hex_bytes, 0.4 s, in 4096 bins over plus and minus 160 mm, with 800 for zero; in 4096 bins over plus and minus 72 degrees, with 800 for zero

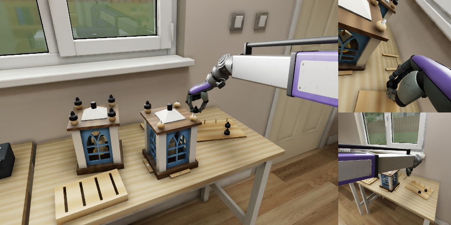R 121 406 853, 1 100 2, -96 0 28, 18, tips 15 32 122, 23 64 122, 6 65 123, -8 29 65, -16 31 56. Base. Camera 550, 0 44 90, 100 -1 0

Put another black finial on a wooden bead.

A6C9704887F27F8701F8D800800800800800800800800800800800800800800800800800800
